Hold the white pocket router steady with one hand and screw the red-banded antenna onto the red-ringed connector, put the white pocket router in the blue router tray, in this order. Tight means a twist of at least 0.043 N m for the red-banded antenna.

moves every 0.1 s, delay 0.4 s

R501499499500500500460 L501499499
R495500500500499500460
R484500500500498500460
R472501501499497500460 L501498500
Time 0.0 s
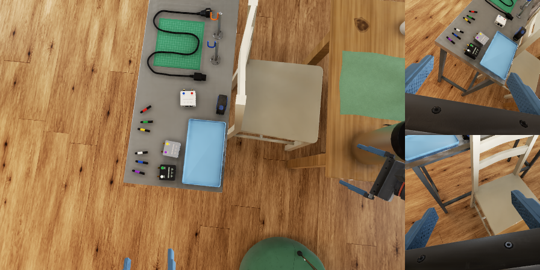C581 R611705263437564544542480588110e717760187 L463687204491562578597486522110e429675044

R464502502498496500460
R456503502498495500470e469500530
R451503502498494499500e462501531
R446503502498493499500e457500532
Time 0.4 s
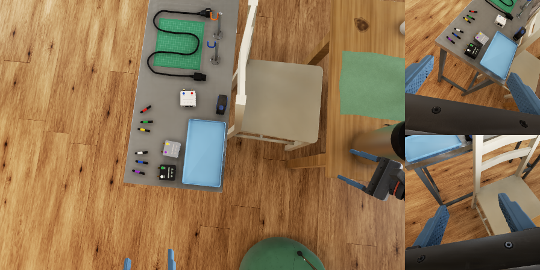C581 R604706264436564542540481590056e713760191 L463687204491562578597486522110e429675044

R446503502499494500500e456500528
R447503502498494500500e456500524
R447502503498494500500e454499523
R447502505498494500500e453498521
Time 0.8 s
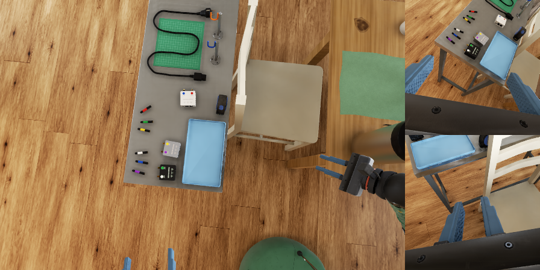C581 R583708266434566535532483593026e699760205 L463687204491562578597486522110e429675044

R446503505498493500500e452498519
R447503507498493500500e452496518
R448503508498494500500e453495516
R448502509498494500500e453493515
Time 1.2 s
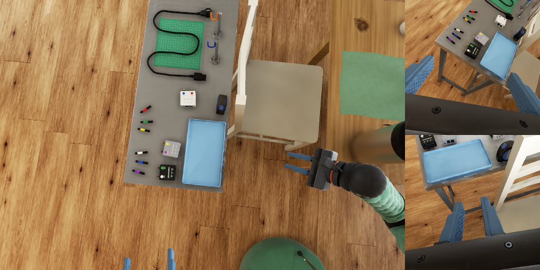C581 R563710267432567528525485596026e685759212 L463687204491562578597486522110e429675044

R449501511498494500500e454491513
R450501512498494501500e454489513
R450501514498494501500e455488512
R450502515498494500500e454486512
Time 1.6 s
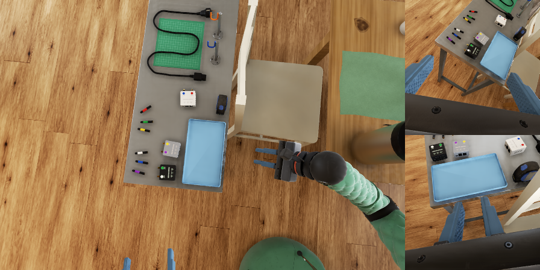C581 R539712271430569519515488598026e666758221 L463687204491562578597486522110e429675044

R451501517498494500500e455483512
R451500519498494500500e454481511
R452500519499494500500e455479511
R453500521499494500500e455476511
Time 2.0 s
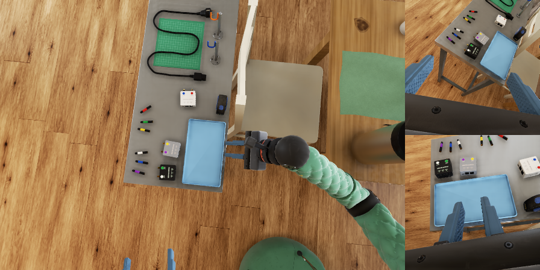C581 R514713278429570509505492600026e642751228 L463687204491562578597486522110e429675044

R453500523498494500500e454473510
R455499525498494501500e454469510
R456499527498494500500e454466510
R456498528498494500500e452461510
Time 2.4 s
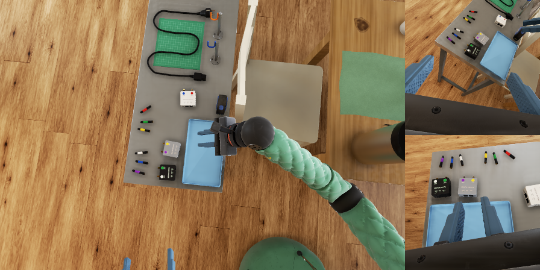C581 R492715287429571501495494600026e624742234 L463687204491562578597486522110e429675044

R456498530498494500500e452455510
R458498532498495500500e451449509
R459497534499495500500e448440508
R463497532499496501500e449437505
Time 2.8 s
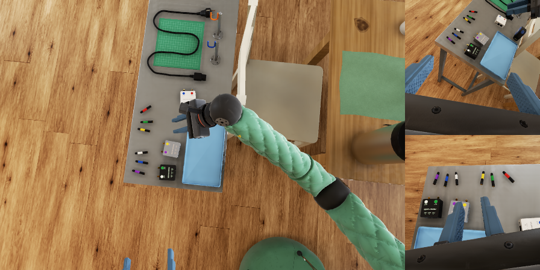C581 R472715298430571491485498599026e606729239 L463687204491562578597486522110e429675044

R467497529
R475498524
R482497517501501500500
R490498510
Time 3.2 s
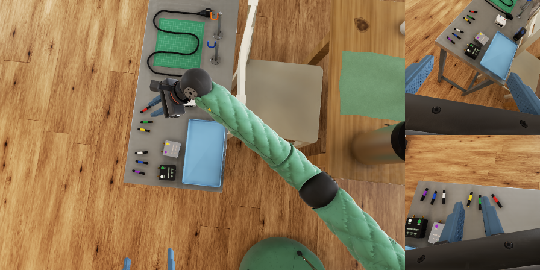C581 R456715311431571484478500598026e591712242 L463687204491562578597486522110e429675044

hold
hold
hold
hold
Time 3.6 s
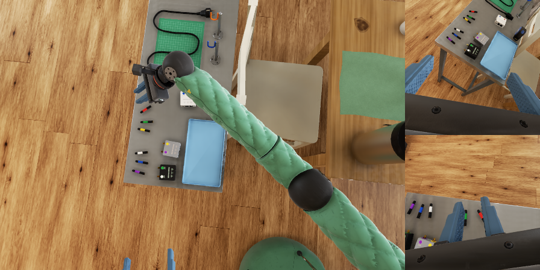C581 R444714321431571483477501597026e575687243 L463687204491562578597486522110e429675044

R502500498 L501501499
R503505498e488490496 L501506499e500511503
R503512498e488498497 L502513500e500518504
R502520498e489503497 L502520501e500524505
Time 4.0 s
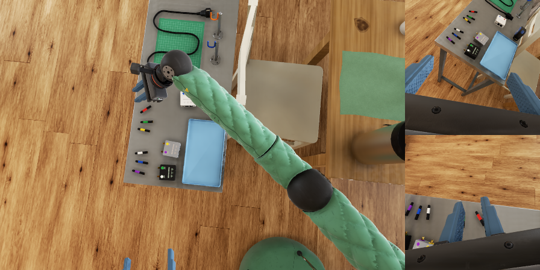C581 R444715322431571484478500597026e575687243 L463687204491562578597486522110e429675044

R502524499e489504497 L501525501e500526503
R503523499e490504497 L501523500e500525503
R503519498e490504498 L502520499e500524503
R503518498e490504498 L502519499e500525503
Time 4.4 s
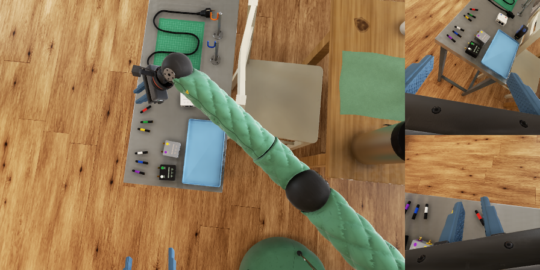C581 R444720321431571484478500597026e575690243 L463691204492562578597486522110e429678044

R504519499e489504497 L502520499e500525504
R504520499e489505497 L502521500e500525504
R502518498e489503497 L501519500e500524504
R502518498e489503497 L501519500e500524504
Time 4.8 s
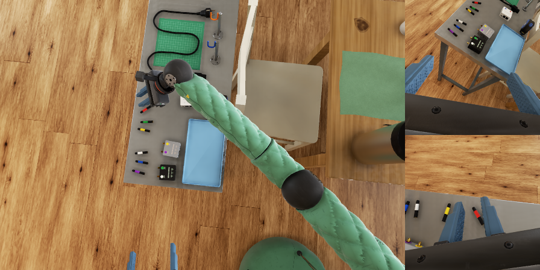C581 R444731322431571484478500597026e575702243 L463703204492562578597486522110e429690043

R503517498e490504498 L502518500e500523504
R503513498e490503498 L502514500e499521505
R503506499e490497498 L502507500e499515504
hold
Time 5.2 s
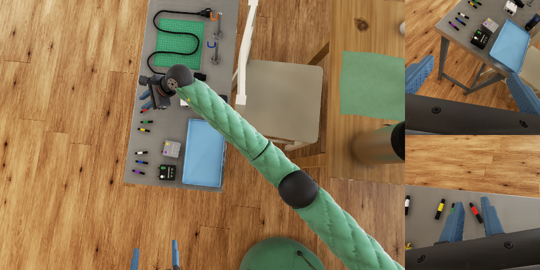C581 R444740322431571484478500597026e575711243 L463713204492562578597486522110e429700043

hold
hold
hold
R502500499500500500497 L501499500
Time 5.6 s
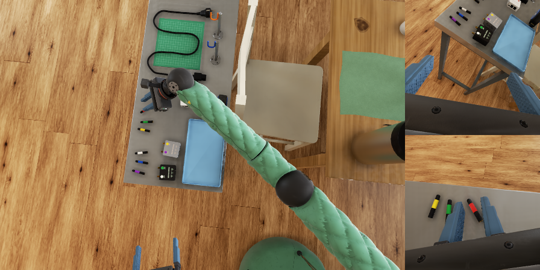C581 R444745322431571484478500597026e575717243 L463717204491562578597486522110e429705044

R502507499
R503516498500499501500
R503520498
R503518498500499500500
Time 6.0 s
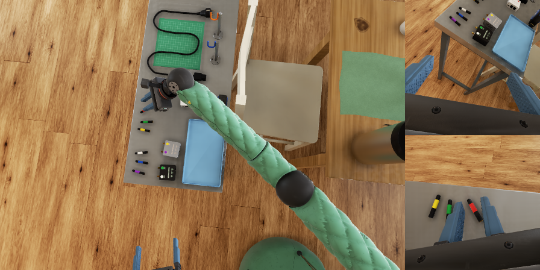C581 R444745322431571484478500597023e574717243 L463717204492562578597486522110e429705044

R503513498
R504508498
R504503498
R504499498
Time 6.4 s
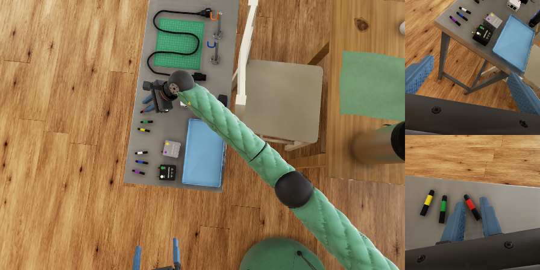C581 R444752322431570483476500597023e574718242 L463717204491562578597486522110e429705044

hold
R504498498500500500477
hold
hold
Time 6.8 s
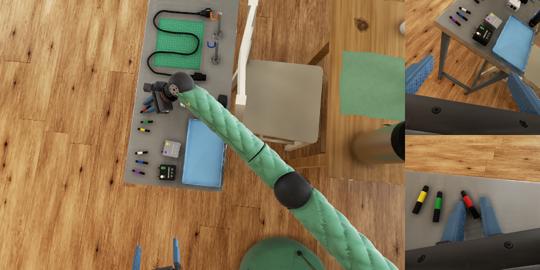C581 R444756322431571483476500597023e573717242 L463717204491562578597486522110e429705044

hold
hold
hold
R504497497 L501496500
R504491497e490476497 L501491500e500497503
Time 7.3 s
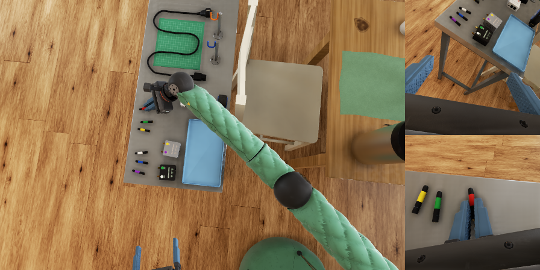C581 R444756322432571483476500597008e573716242 L463717204492562578597486522110e429705044

R504483497e489468497 L502484500e500489503
R504475497500500501500e489462497 L502478499e500482503
R504471497e490460498 L502473499e500479504
R504470497e490459499 L502472500e499480505
R504472498e490458499 L502474500e500480505
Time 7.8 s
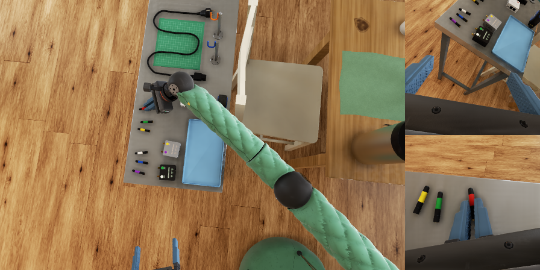C581 R444753322432571483476500597007e573714242 L463713204492562578597486522110e429702044

R503475498e489457498 L501476500e500480504
R503476498e488458498 L501477500e500481503
R504477497e489460497 L502478500e500482504
R504477497e489460498 L502477500e500482504
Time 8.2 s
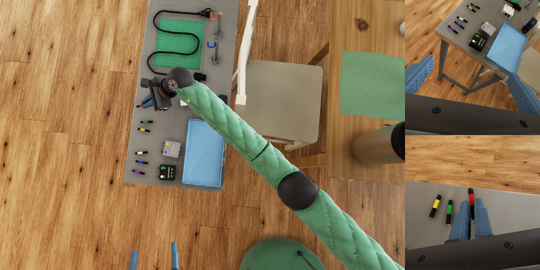C581 R444743322431571483476500597007e574707242 L463704204491562578597486522110e429694044

R504475498e489457498 L502475500e500480504
R504477498e488457497 L502479500e500481503
R504483498e487458497 L501484500e500484502
R503491497 L501492499
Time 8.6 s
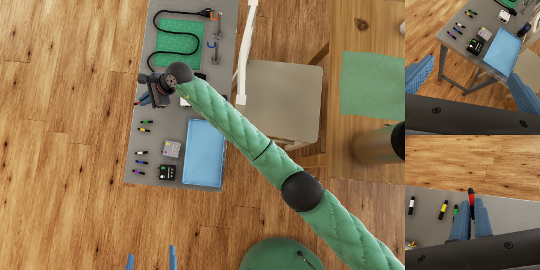C581 R444732322431571483476500597007e574696242 L463693204492562578597486522110e429682044

hold
hold
hold
hold
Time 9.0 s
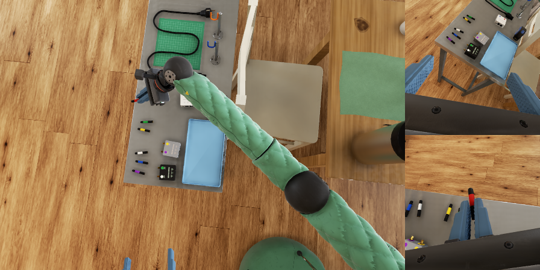C581 R444726322431571483476500597007e574689242 L463687204492562578597486522110e429676044

R510493493 L502499505502500497460
R515489487 L500500511503500494460
R520487482500498501500 L499502517504500490460
R524483478499496502500 L498502521505500487460
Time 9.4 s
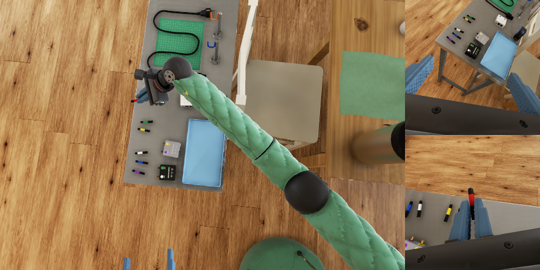C581 R444726322431571483476500597007e574688242 L463687204492562578597486522110e429675044

R528482473498494502500 L498504523506501485460
R531480470498492502500e518524498 L497504525506501484462
R532478468498490503500e516522497 L496504526506501483500
R532478469498490503500e515519498 L497504527505502483500
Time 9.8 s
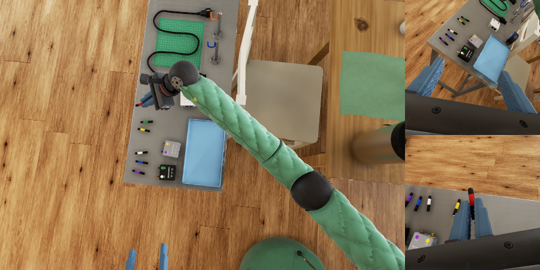C581 R452721314431570482474499597007e585704242 L462688211500558581593471521062e429679047

R532479469499490502500e515516498 L497504527504502482500
R531479469499490502500e514514498 L497503527503502482500
R525480469498491503500e508511497 L497503525502503483500
R517483471498492502500 L497504525501504483500
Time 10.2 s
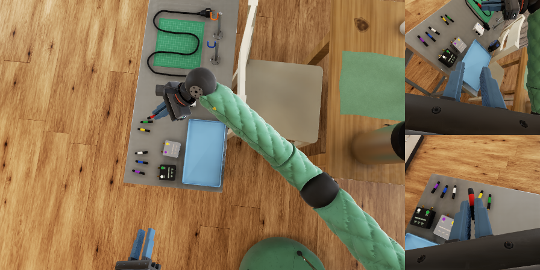C581 R464713301431567472462500593007e596717241 L460691222516550585583447516024e430685053

R505487478499495501500 L497504525501504482500
R495492485499497501500 L497504525500504482500
R494496492 L497504525499504483500
R499498497 L498504526498505483500
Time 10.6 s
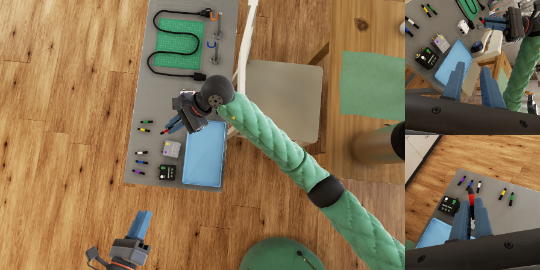C581 R474705288433565463451499587007e602724240 L458693234532541585566426511024e431691063

L498505526497506483500e512521541
L497503525497506483500
L497502525496506484500
L497504524495506485500
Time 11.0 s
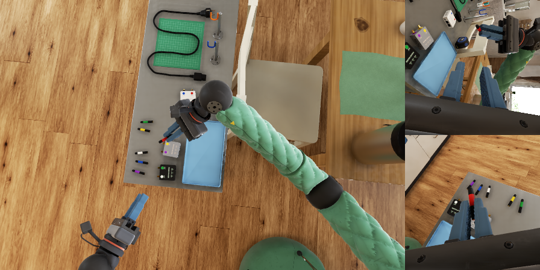C581 R472704284434564461449500586007e601724239 L457696245548532582545411509024e435701076

L498504524494507485500
L498504525493508484500e515504551
L500504526493508485500e515499552
L502504525493508486500
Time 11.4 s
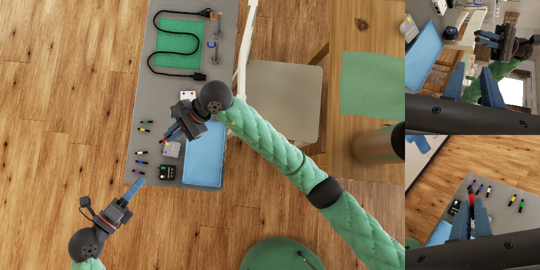C581 R472704284434564461449500586007e601725239 L455698255561525575525404511024e439706087

L505503524492508487500
L508503523491509488500
L511501520492508490500
L514501516493507492500
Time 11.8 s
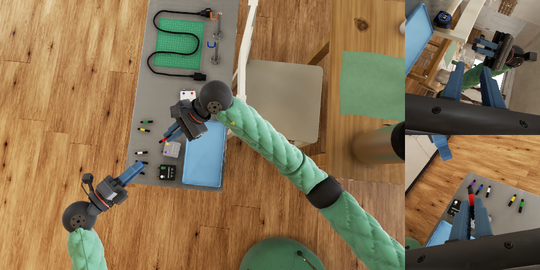C581 R472704284434564461449500586007e601725239 L454701267576515563502402521024e446707110

L516501513495504495500e515492533
L517500510e511496523
L511500505500500500500e509498517
R501498499
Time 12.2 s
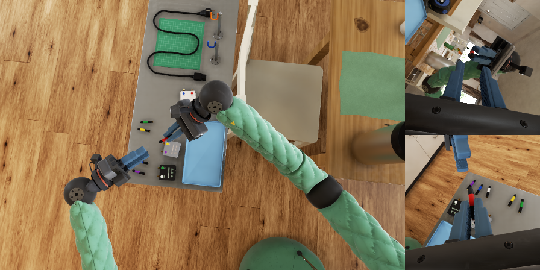C581 R472704284434564461449500586007e601725239 L458703276585509552490406533024e453705127

hold
hold
L501498499
hold
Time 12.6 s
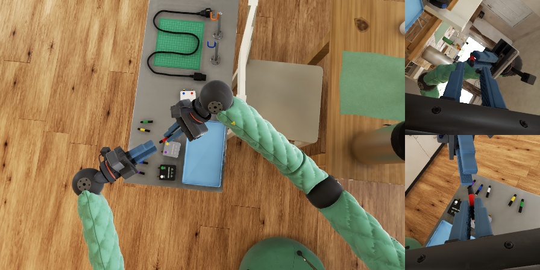C581 R473704284434564461449500586007e601725239 L463703279586509551489407535024e454704129

R502497499
R502496499
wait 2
R501498499
hold
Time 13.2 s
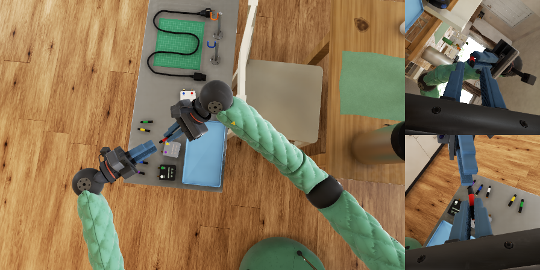C581 R473703284434564461449500586007e601724239 L463703279586509551489407535024e454704129

L504498501500501500500
L510499505500502499500
L516499508500502499500e517505524
L516500507e518508522
L514500506
L509498504
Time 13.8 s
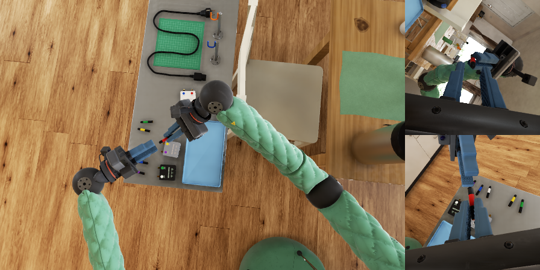C581 R472703284434564461449500586007e601724239 L464703280586508550489407535024e456704131

L506498502
hold
hold
L501498499501500500476
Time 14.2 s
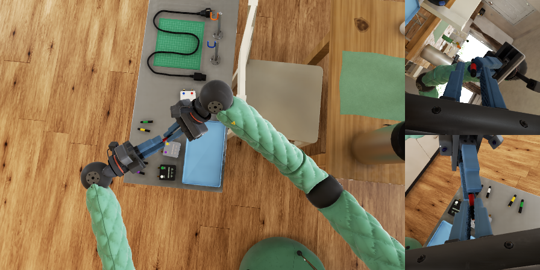C581 R473703284434564461449500586007e601724239 L469704283587508549489407535024e459707134

hold
L501498499500500500500
L501498499
hold
hold
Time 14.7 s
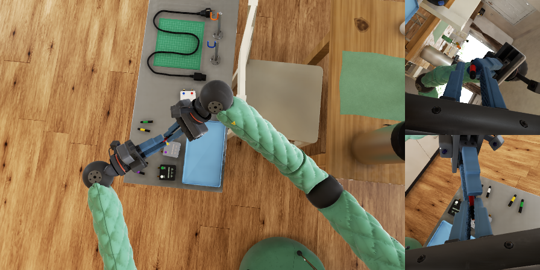C581 R473703284434564461449500586007e601724239 L470704283587507549489407535024e460708134

hold
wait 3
L502497498
hold
hold
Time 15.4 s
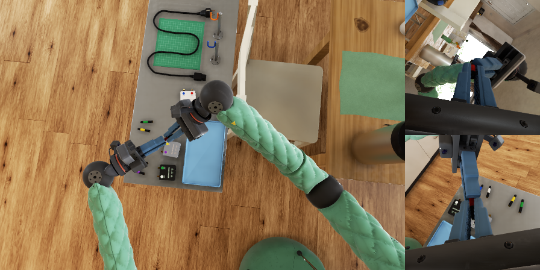C581 R473703284434564461449500586007e601724239 L470704283587507549488407534007e460708134

hold
R501499500500500500514
R501499500500500500512
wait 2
R504498501501501500540
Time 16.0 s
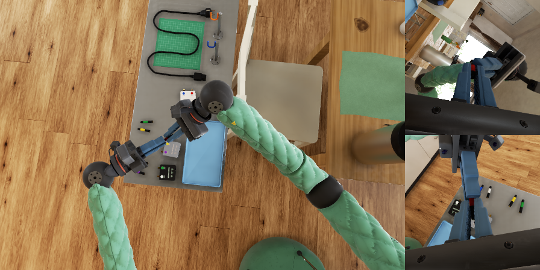C581 R473703284434564461449500586007e601724239 L470703283587507549488407534007e459708134

R511497506501501499540
R518496511500502499540e505498504
R519496514500507500540e508503502
R516499513500512500535e510508499
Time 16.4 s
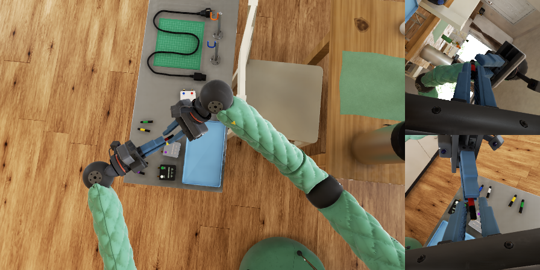C581 R473703284434564461449500586019e602725239 L470703283587507549489407535007e459708134

R512501513500516500500e510510498
R508504514500518500500e509511496 L501498499494500497500
R505507514500519500500e506511494 L501498499477498487500
R502510513500519499500e504511492 L501498499462496477500
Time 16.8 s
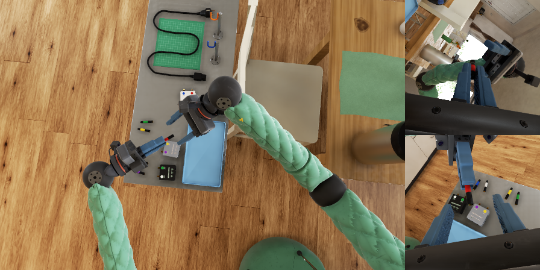C581 R479702289432565466456500590060e607727240 L470703283587507549489407535007e459708134

R500511511500519499500e501511491 L500498499456496474500
R499511511500519500500 L500498499455497474500
R498511511500520500500 L501498499453496473500e498485509
R498512511500520500500 L501499499454496473500
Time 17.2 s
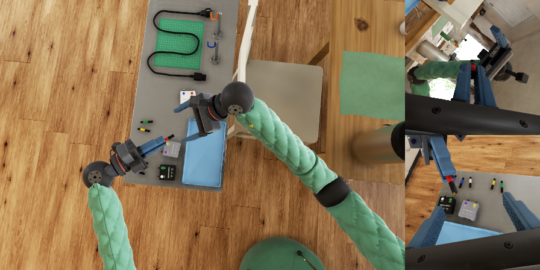C581 R482705295426565483478500597086e611732238 L470703283587508549481415548007e459707134

R499512510500520500500 L500498498454496473500e498485509
R499511510500519500500 L501499499454496474500
R499512510500519499500 L500497499453496474500e499484510
R499512511500519499500e497501498 L502499499453496473500
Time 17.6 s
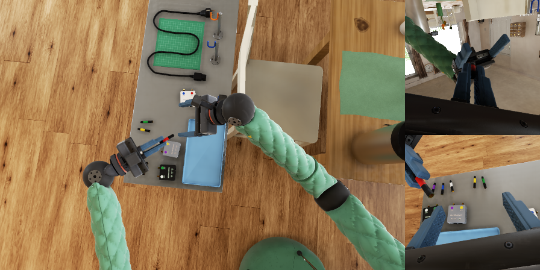C581 R482710300425565504506501600086e613737234 L471703283587507549454476586007e455702133

R500512511500520500500e506494509 L501498499454496473500e500485511
R501512511500520500500e510489516 L501499499454496473500
R501511511500519499500e507486517 L501497500454496473500
R501511510500519499500e503484517 L502498499454497473500
